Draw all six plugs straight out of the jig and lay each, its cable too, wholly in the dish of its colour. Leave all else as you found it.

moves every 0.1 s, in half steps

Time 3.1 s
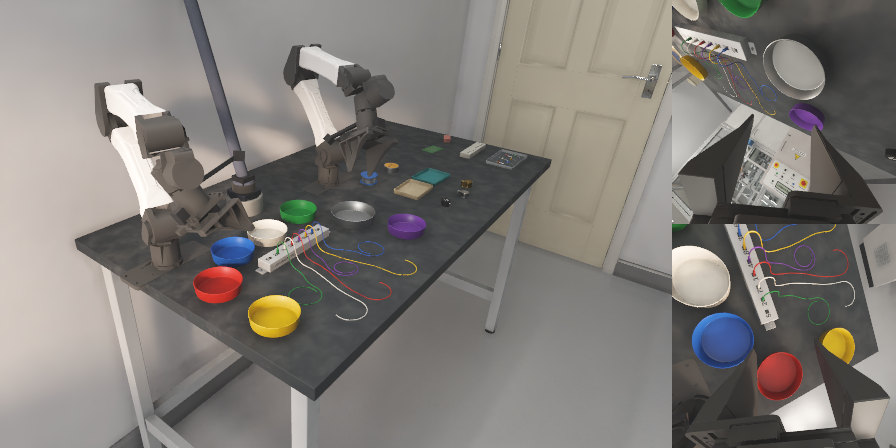C528 R457623472553584507565464433075 L520622550508575435569543558075

hold
R501500503497496501500
R501502506492490502493
R502506508485482504500
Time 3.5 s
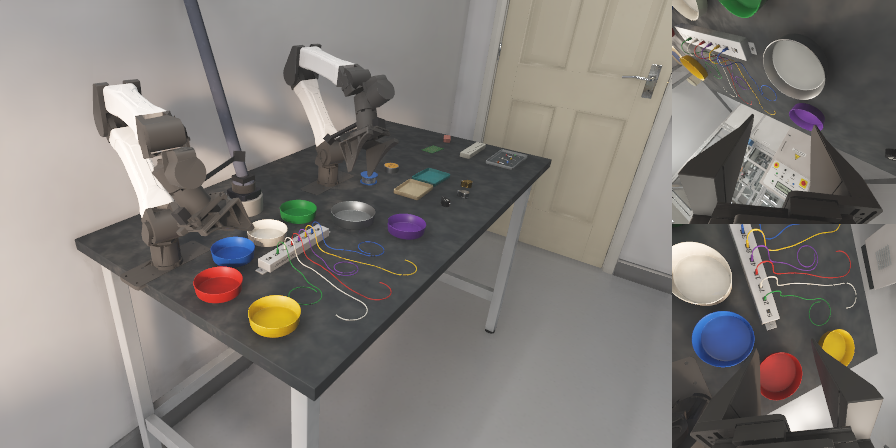C528 R457623473552585507568463437068 L520622550508575435569543558075

R504506512477474506494
R506506516470466508500
R509506518463458508494
R511506520458454508500
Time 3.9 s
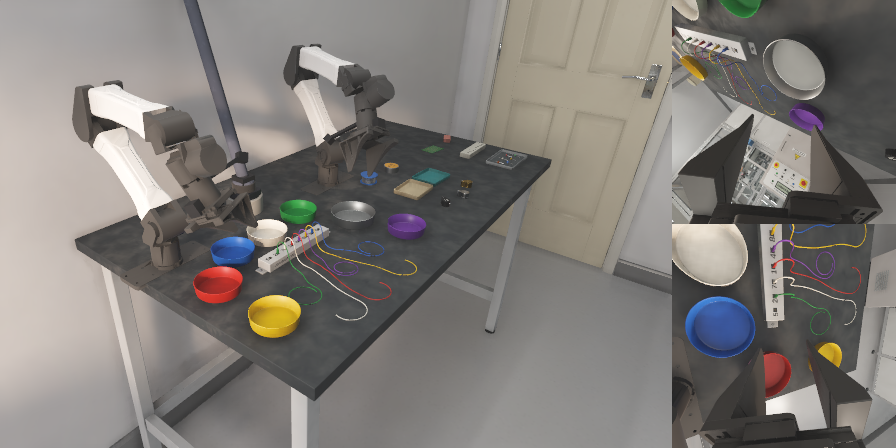C528 R458625477546589501583457465056 L520622550508575435569543558075

R511508520457454509493
R508508520459454510500
R508508520459452510494
R510508521459452510500
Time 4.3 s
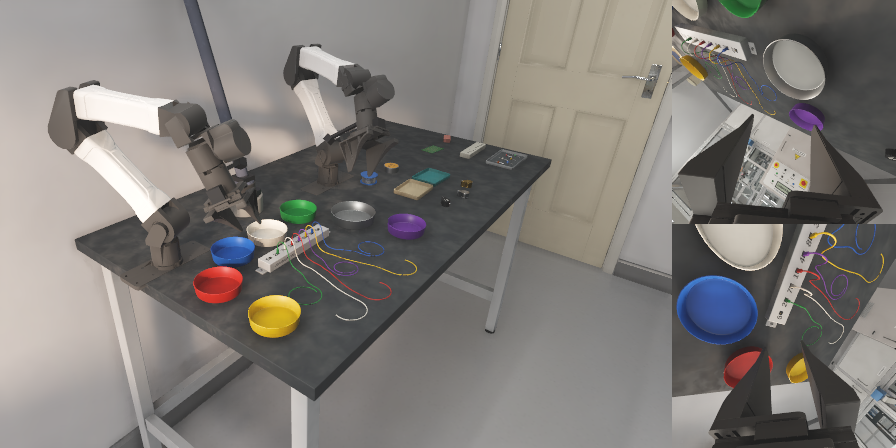C528 R459627481541590490591459507043 L520622550508575435569543558075

R511508522459454510493
R511506522459454510500
R511506522460452509494
R511504522460452509500
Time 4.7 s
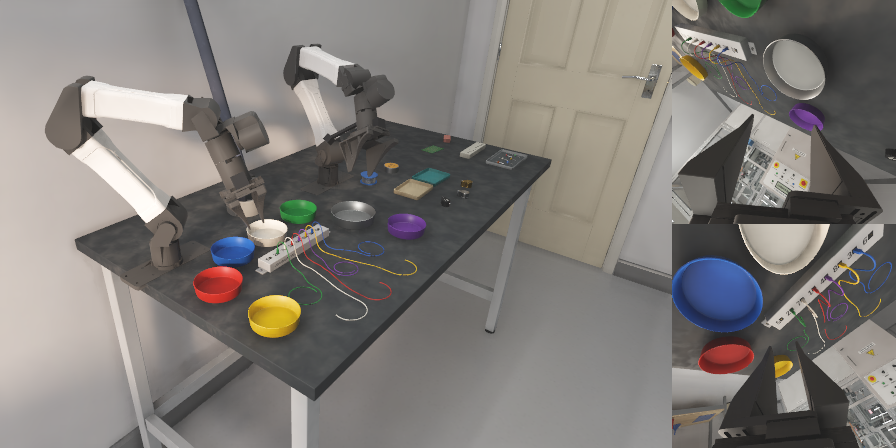C528 R461629486540589478585473546030 L520622550508575435569543558075

R511504522459452510494
R513508523459452510500
R512512521460454509500
R519526511468462507500
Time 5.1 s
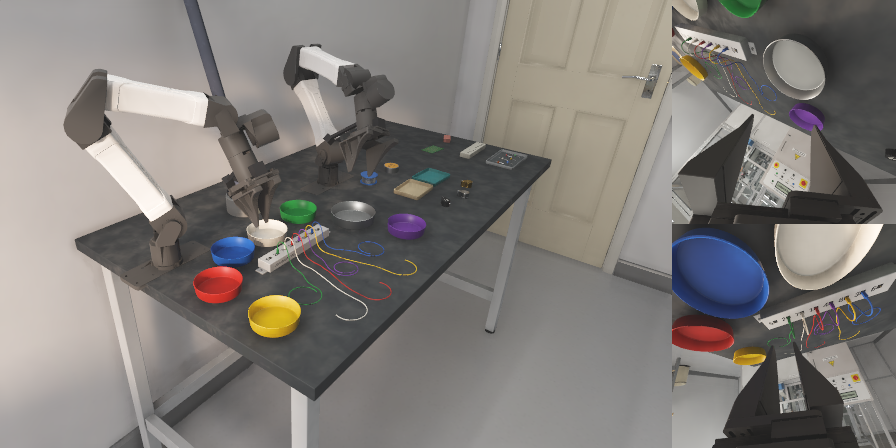C528 R463631490543584467566495575024 L520622550508575435569543558075

R531544494479476505500
R532550486489486502500
R523542484494494501497
R515526489499498502497
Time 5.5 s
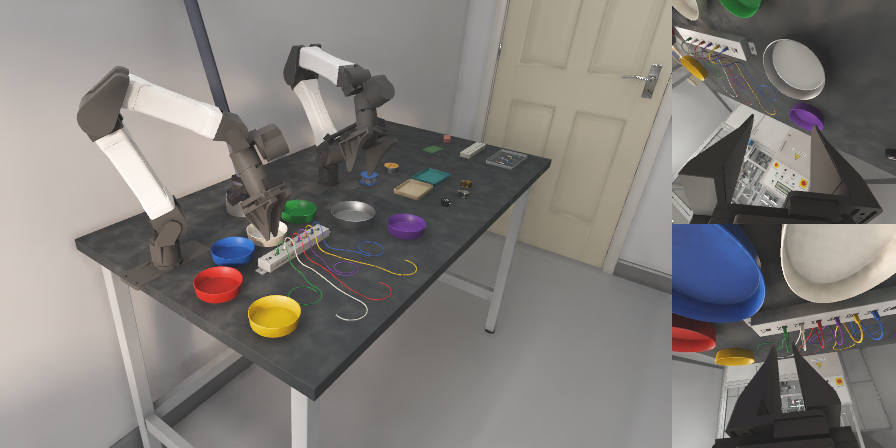C528 R469639488545582465560501580021 L520622550508575435569543558075

R507516493
R502510497
hold
hold
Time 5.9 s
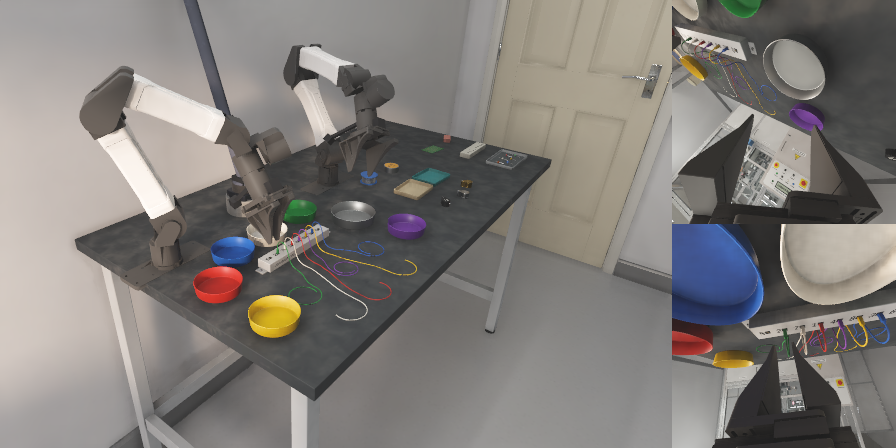C528 R469640487545582465560501580021 L520622550508575435569543558075

R500504500500500500497
R504512498
R506520495502500501500
R509524494503498499500
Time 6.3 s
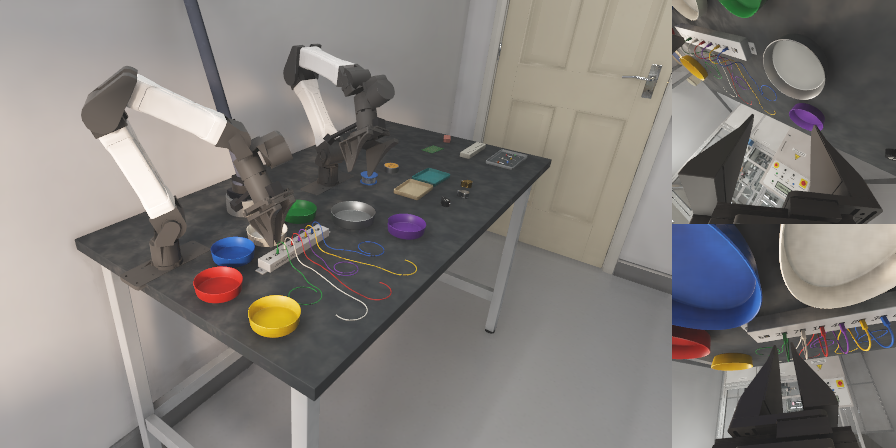C528 R470643487545583466560501580018 L520622550508575435569543558075

R509524494503500499497
R508518496501500498500
R505512496
hold
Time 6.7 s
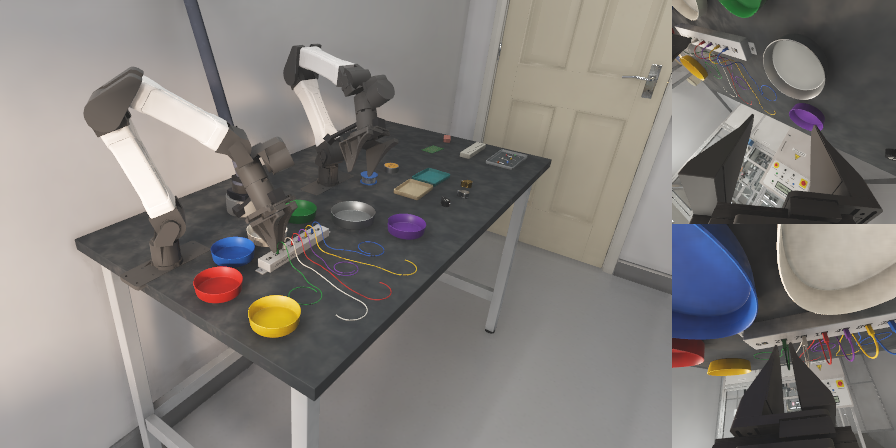C528 R472645486546582467560499580015 L520622550508575435569543558075

R501504498
hold
hold
R498504499501500503485
hold
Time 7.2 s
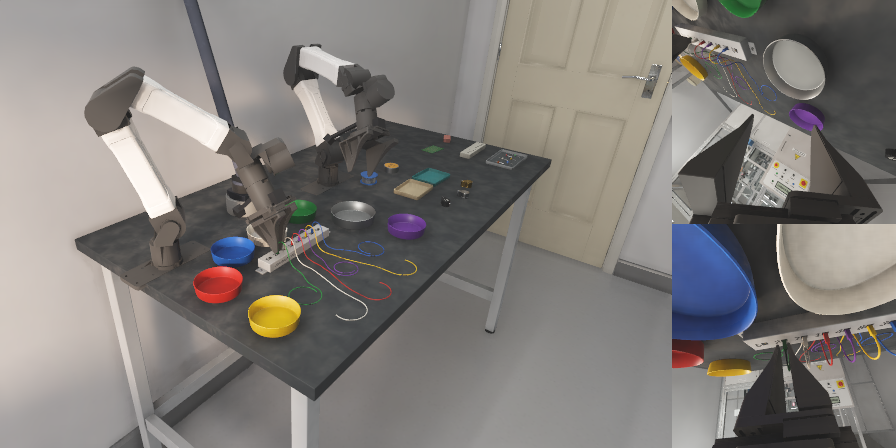C528 R472646486546583467560499580004 L520622550508575435569543558075

hold
R497502498
R497502498499500502500
R497498498
R497494498
R496488495
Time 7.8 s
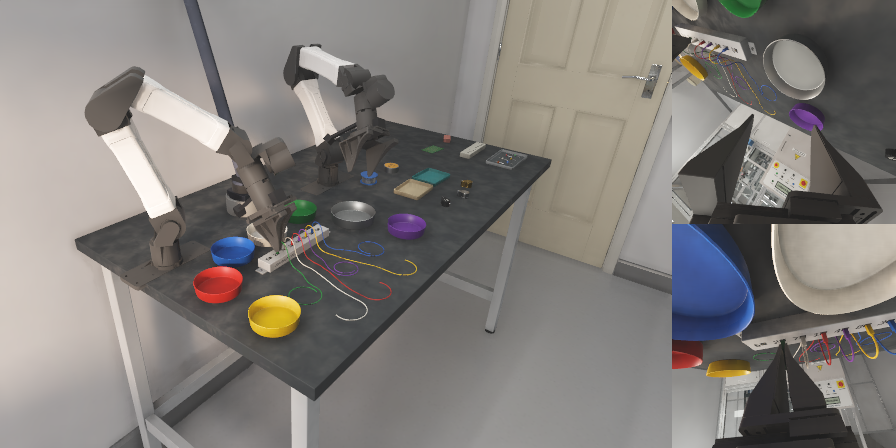C528 R472645486546583467560499580004 L520622550508575435569543558075

R497480493
R505464496
R513452495498498499500
R526436494496494495500
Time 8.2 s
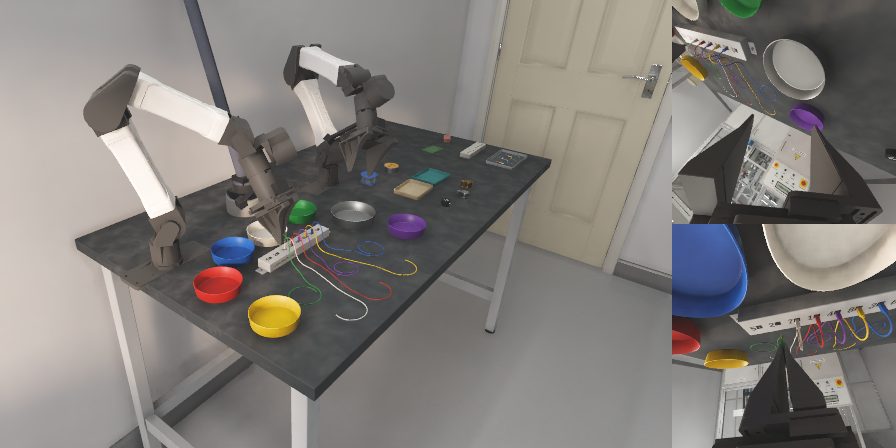C528 R474639485546582467559499581004 L520622550508575435569543558075

R533426494495488494500
R545410495494484488500
R553398493493480485500
R554390491491478484500
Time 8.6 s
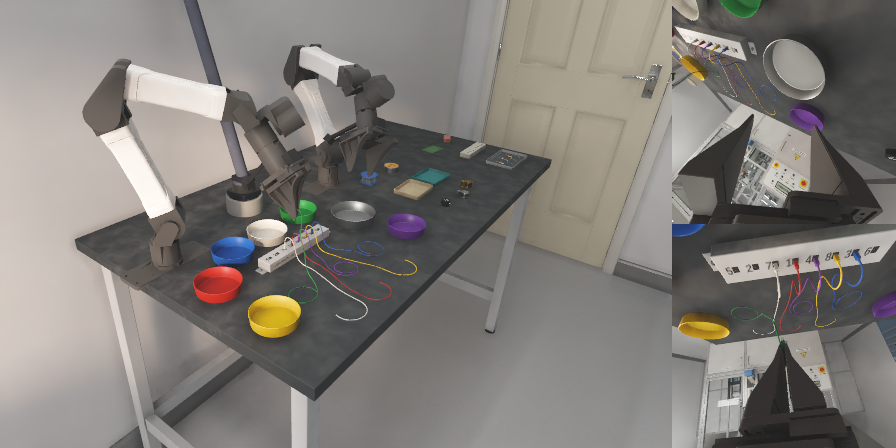C528 R484620484557577470549498587004 L520622550508575435569543558075

R550390491491478484500
R542392492493478485500
R536392493493478485500
R526392494494478484500
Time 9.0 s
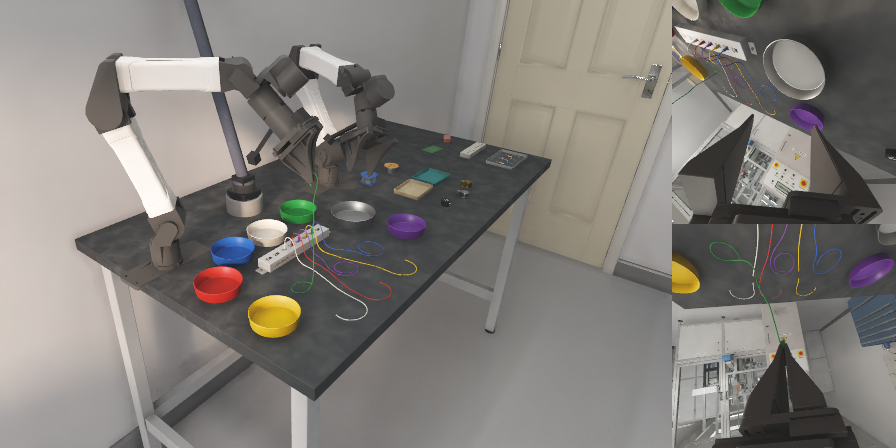C528 R492599483569568476535498594004 L520622550508575435569543558075

R517394492494480484500
R504402491496482485500
R496408488496482485500
R487414484496482488500
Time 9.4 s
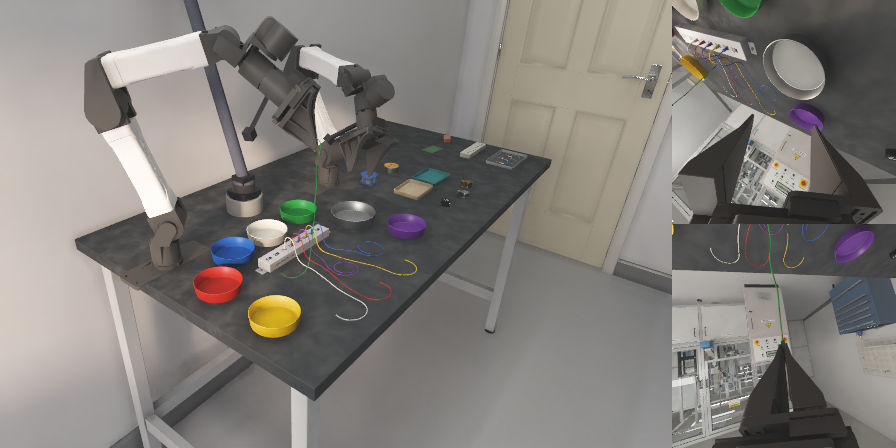C528 R493580481578560484522498598004 L520622550508575435569543558075

R482416480496484488500
R479418478499484487500
R479422481499486487500
R483426486498486489500
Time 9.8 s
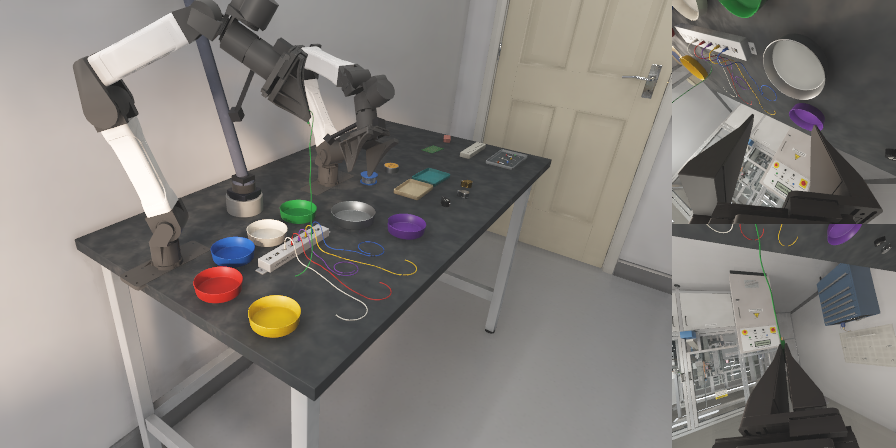C528 R489565477584554492512497599004 L520622550508575435569543558075

R490430493498486489500
R497438505500486490500
R496448517500484493500
R497456529501482496500
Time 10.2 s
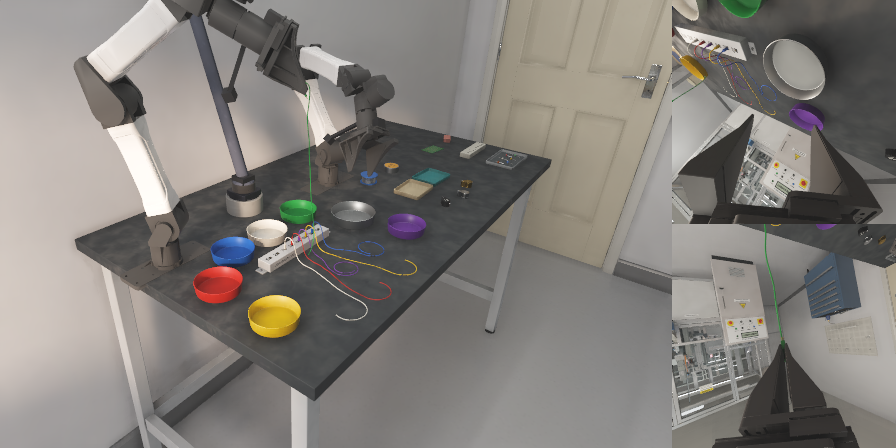C528 R488553479588548501501497600004 L520622550508575435569543558075

R494464540501480496500
R493474553499478497500
R490486564500476500500
R489494573499474502500
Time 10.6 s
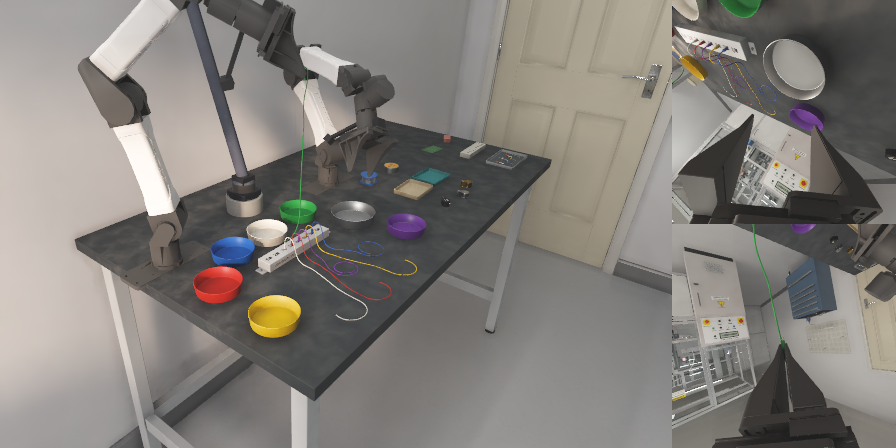C528 R487548490587547515485497599004 L520622550508575435569543558075

R488500577499474502500
R488500589501470503500
R487500596501468503500
R488500599501466503500
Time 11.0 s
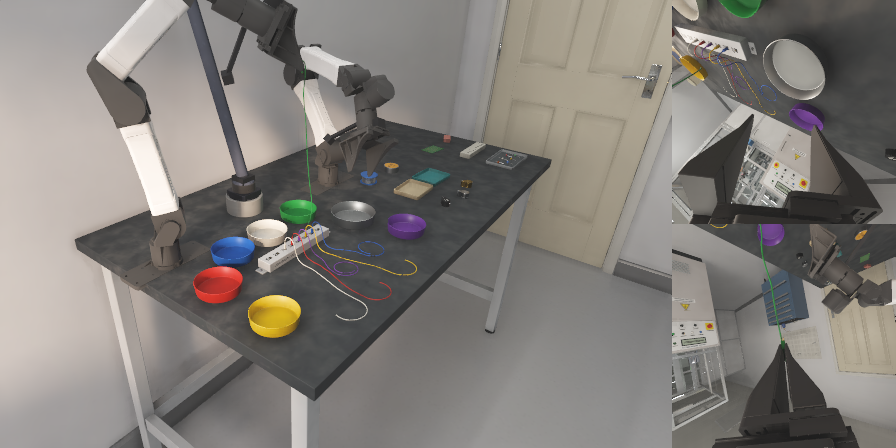C528 R484548508581548533464497593004 L520622550508575435569543558075

R488504599499466502500
R489504590499468502500
R492502582499472502500
R493498570499476502500
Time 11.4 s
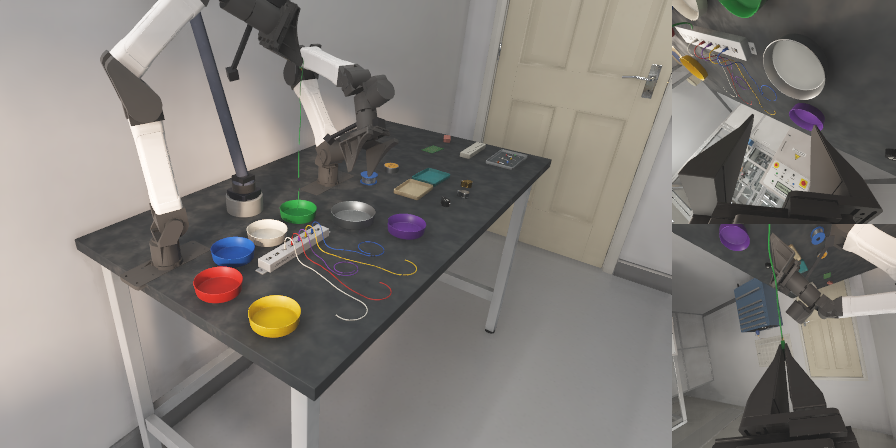C528 R483549525572549549446496584004 L520622550508575435569543558075

R492500565499476502500
R491500555499480502500
R494500544499484502500
R495500535500488500500
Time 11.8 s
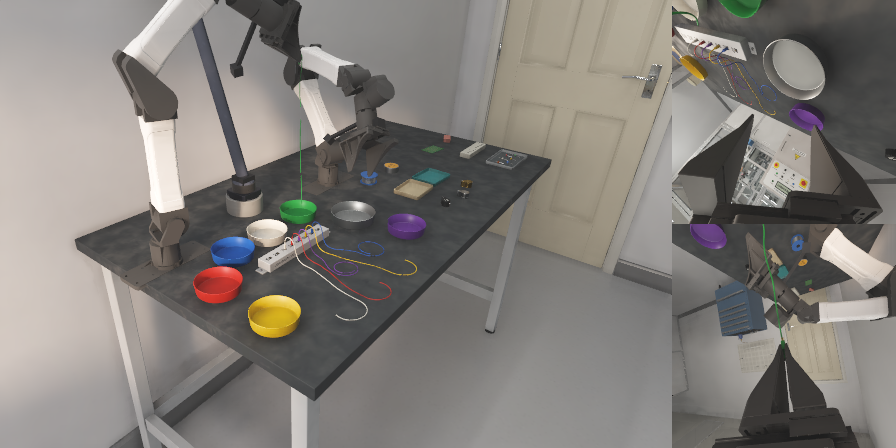C528 R481549535565550557436496577004 L520622550508575435569543558075

R496502524500490500500
R497502515
hold
hold
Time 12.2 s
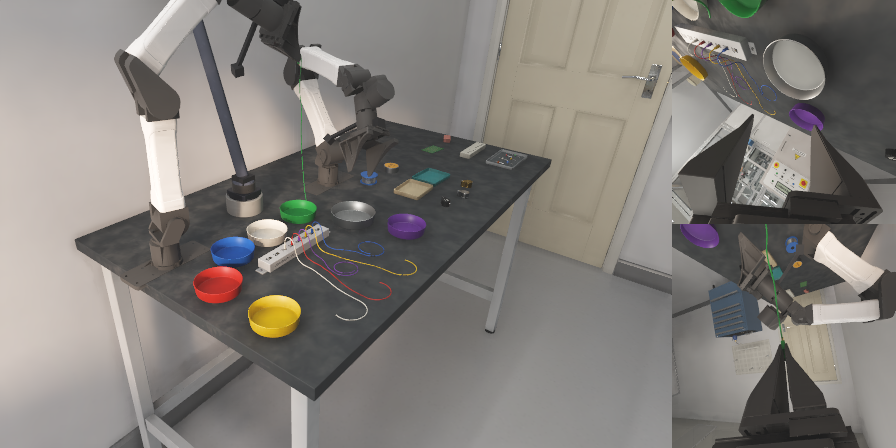C528 R481549537563550559434496575004 L520622550508575435569543558075

hold
hold
hold
hold
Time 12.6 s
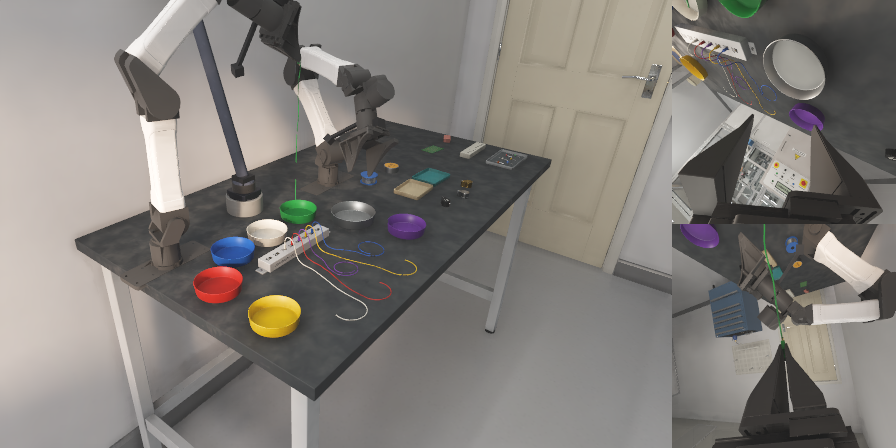C528 R481549537563550559434496575004 L520622550508575435569543558075

hold
hold
hold
hold
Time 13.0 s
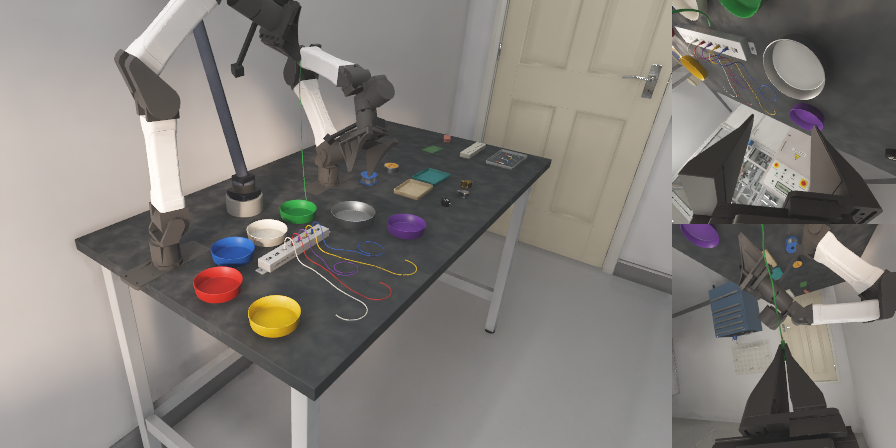C528 R481549537563550559434496575004 L520622550508575435569543558075

hold
hold
hold
hold
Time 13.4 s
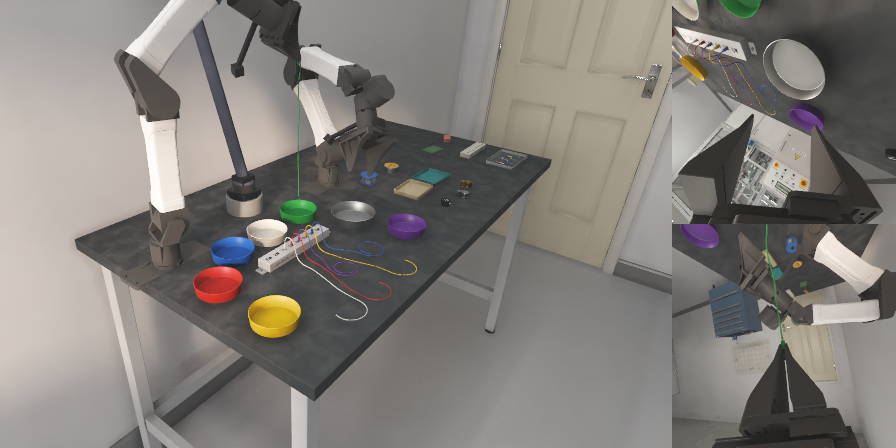C528 R481549537563550559434496575004 L520622550508575435569543558075

hold
hold
hold
hold
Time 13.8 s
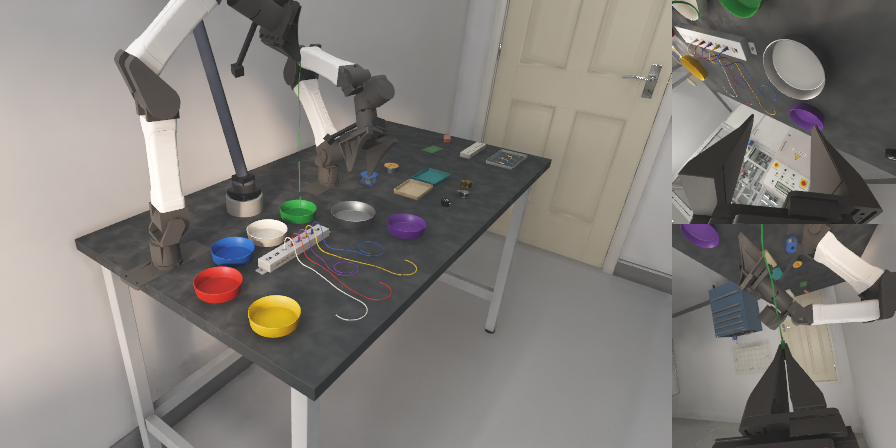C528 R481549537563550559434496575004 L520622550508575435569543558075

hold
hold
hold
hold
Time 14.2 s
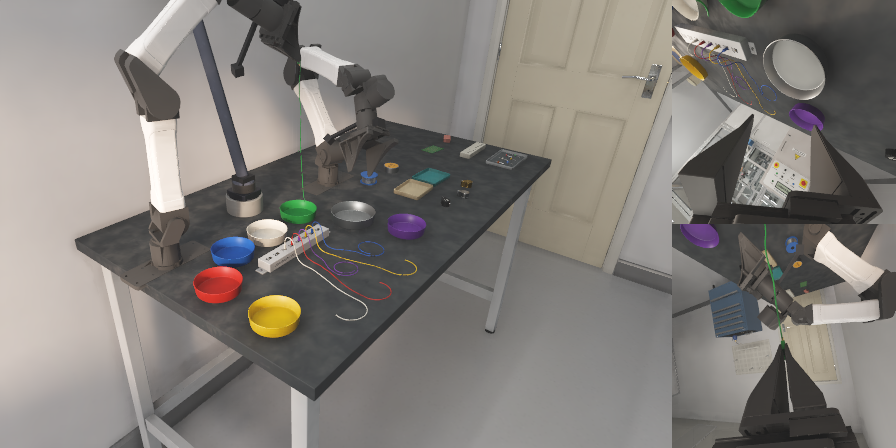C528 R481549537563550559434496575004 L520622550508575435569543558075

hold
hold
hold
hold
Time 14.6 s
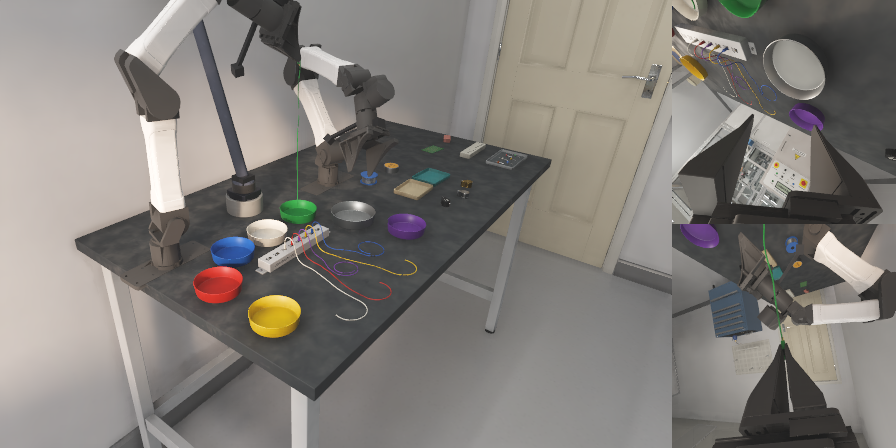C528 R481549537563550559434496575004 L520622550508575435569543558075

hold
hold
hold
hold
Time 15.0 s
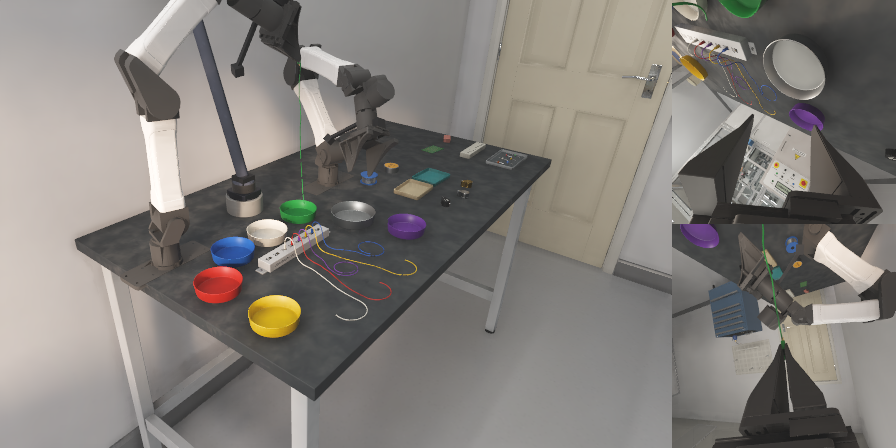C528 R481549537563550559434496575004 L520622550508575435569543558075

hold
hold
hold
hold
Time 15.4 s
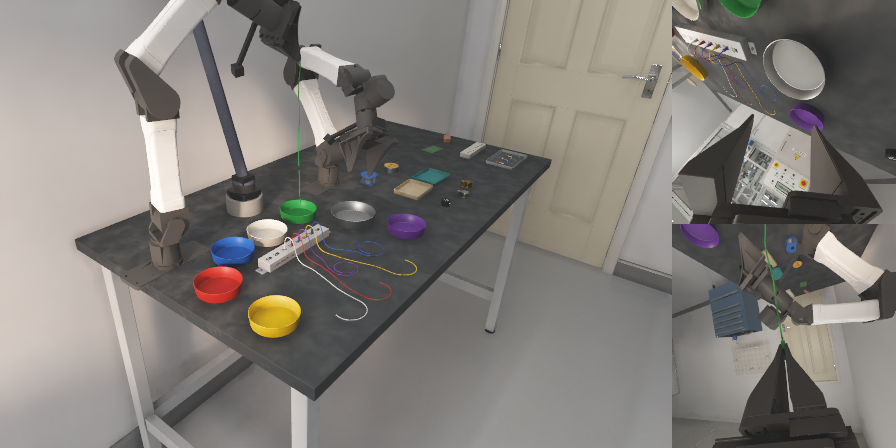C528 R481549537563550559434496575004 L520622550508575435569543558075

hold
hold
hold
hold
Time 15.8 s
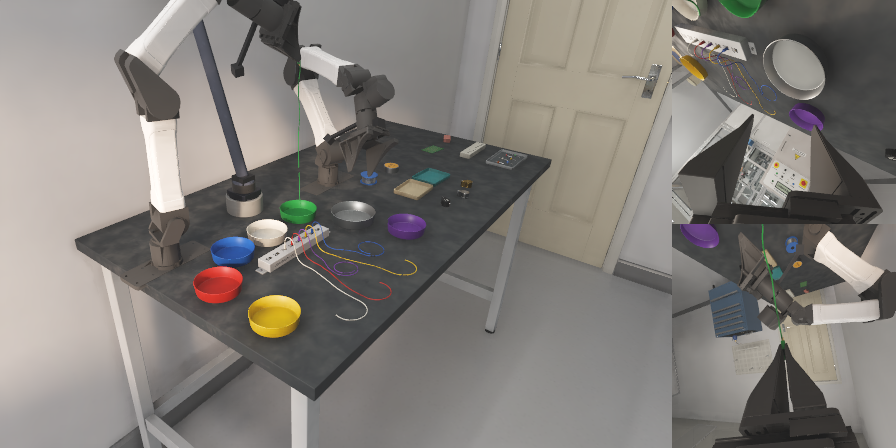C528 R481549537563550559434496575004 L520622550508575435569543558075

hold
R499514504499498502500
R499528504498498503500
R503546499495500504500
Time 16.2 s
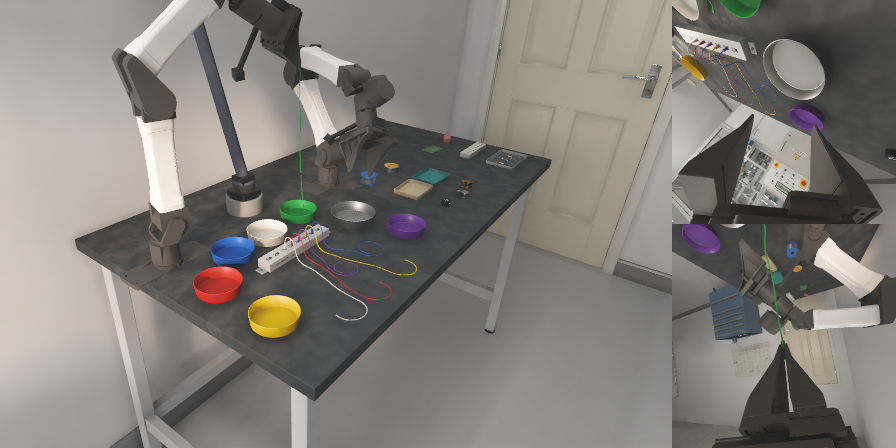C528 R481553538562552558433496575004 L520622550508575435569543558075

R508556496495500504500
R508564491494498505500
R513566485495498507500
R508566488495496507500
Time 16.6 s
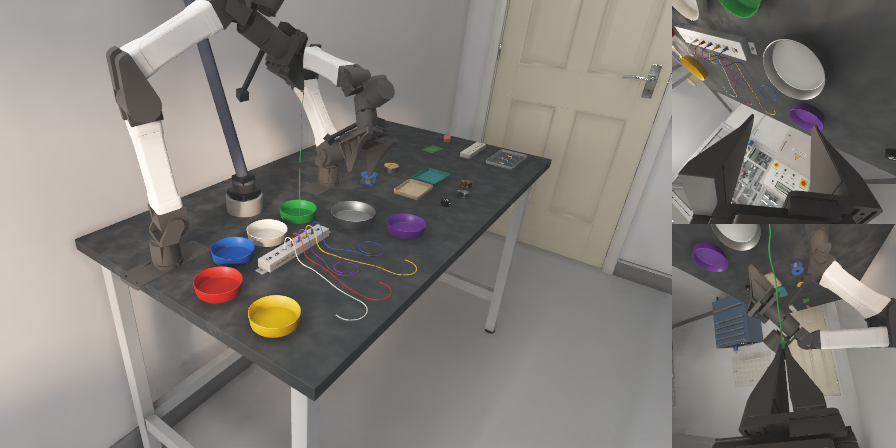C528 R483566536559557556433496574004 L520622550508575435569543558075

R498566496494494505500
R488566504494492505500
R487566505495492507500
R492568509495490507500
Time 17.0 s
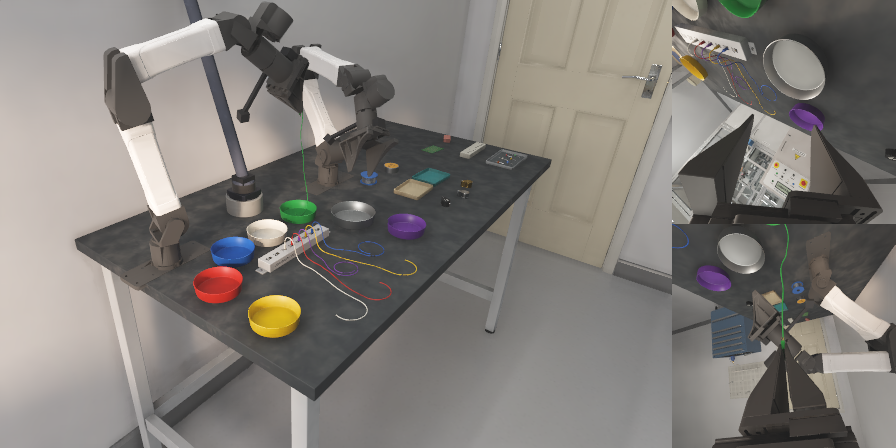C528 R481579536554562557430496571004 L520622550508575435569543558075

R502568511494490505500
R517566514494490505500
R529566515494490505500
R524568519494490505500
